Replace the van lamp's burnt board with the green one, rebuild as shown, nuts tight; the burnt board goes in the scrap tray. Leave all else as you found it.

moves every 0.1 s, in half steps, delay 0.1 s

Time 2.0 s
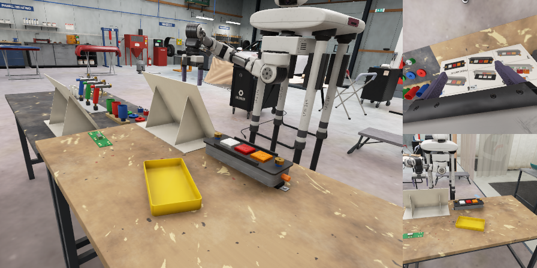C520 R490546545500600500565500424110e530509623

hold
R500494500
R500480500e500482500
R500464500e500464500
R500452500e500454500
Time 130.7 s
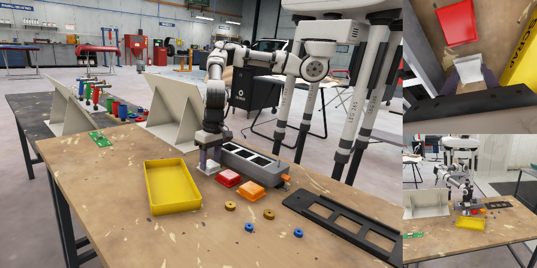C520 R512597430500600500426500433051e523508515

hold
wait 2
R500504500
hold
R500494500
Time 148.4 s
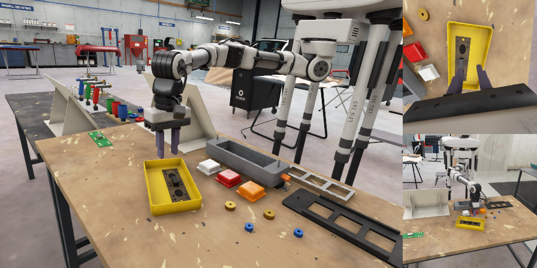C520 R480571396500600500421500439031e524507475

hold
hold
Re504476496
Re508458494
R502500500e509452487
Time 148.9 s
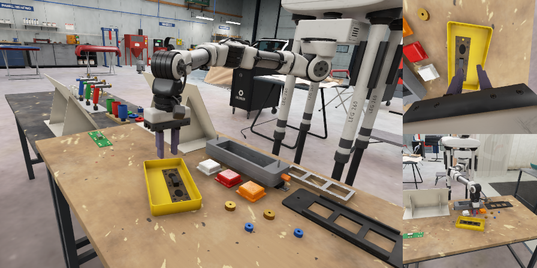C520 R480572396500600500421500439031e525503474

Re511456485
Re513458483
Re515458479
Re517460477
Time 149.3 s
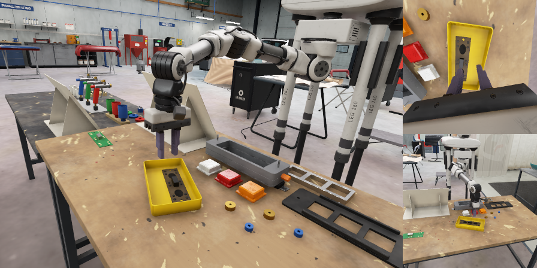C520 R481572396500600500421500439031e528494471

Re519462477
hold
Re505490490
hold
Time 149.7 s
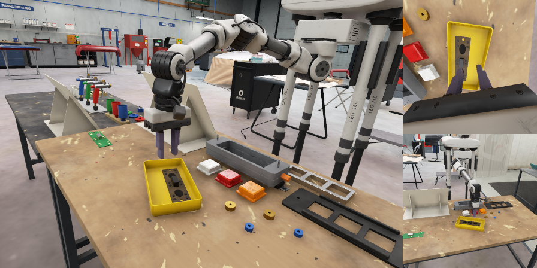C520 R481572396500600500421500439031e531489468

hold
hold
hold
B500498500
B500494500
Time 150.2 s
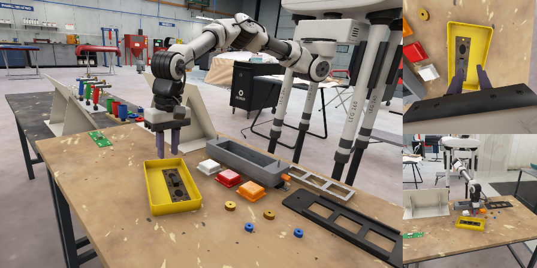C520 R480572396500600500421500439031e531488468

B501490500
B501487500
B501484500
B501481500
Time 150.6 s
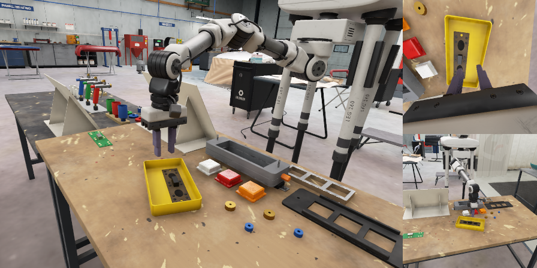C520 R477572400500600500421500439031e527488471

B501477500
B501474500
B501471501
B501469501
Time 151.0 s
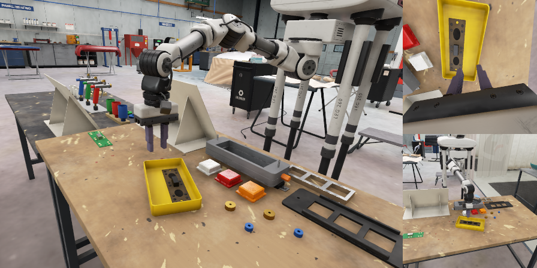C520 R470572408500600500421500439031e520488479

B502466500
B502463500
B502461500
B502460501
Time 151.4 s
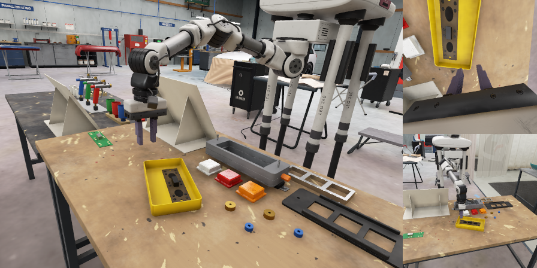C520 R459572419500600500421500439031e509488490

B502458500
B502457500
B502456500
B502455501
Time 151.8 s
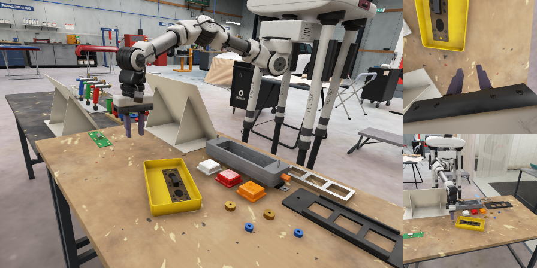C520 R447572432500600500421500439031e497488503

B502454501
B502454501
B502454500
B502454500
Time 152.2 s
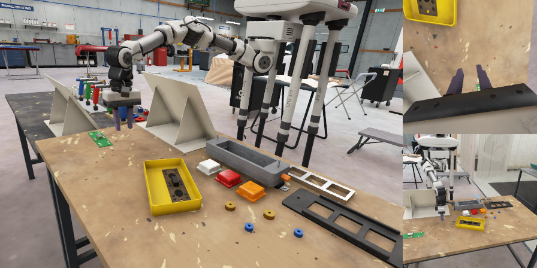C520 R434572446500600500421500439031e484488517

B503455500
B503456501
B502457501
B502458500
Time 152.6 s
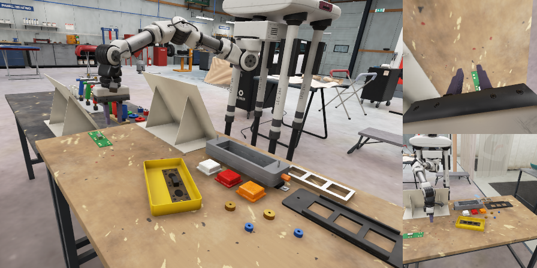C520 R421572459500600500421500439031e471488531

B502460500
B502462500
B501464501
B501466500
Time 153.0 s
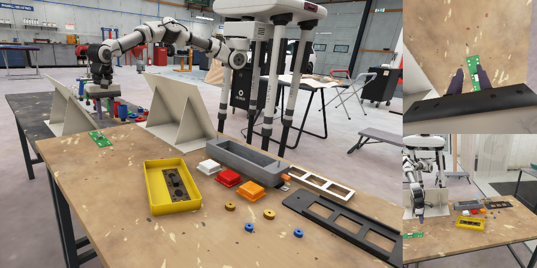C520 R410572471500600500421500439031e460488543

B501469500
B502472500
B502474501
B501477500
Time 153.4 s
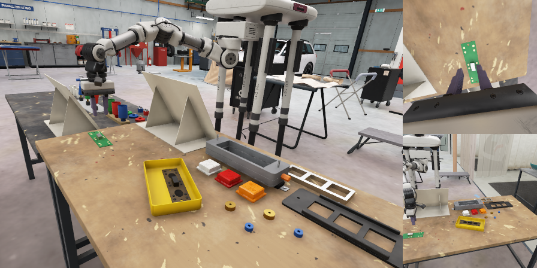C520 R401572480500600500421500439031e451488552

B501481500
B501485500
B501488500
B500491500
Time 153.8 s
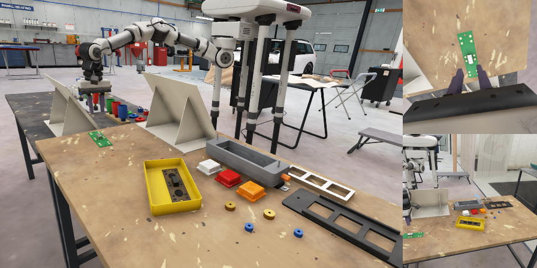C520 R397572485500600500421500439031e446488557

B500495500
hold
hold
hold
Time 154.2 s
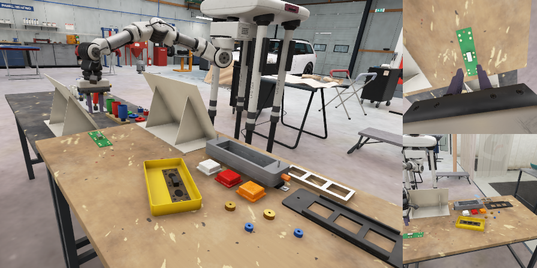C520 R396572486500600500421500439031e446488558

hold
R500514502500502500500e494512504
R502532502e488526509
R500556502e485544511
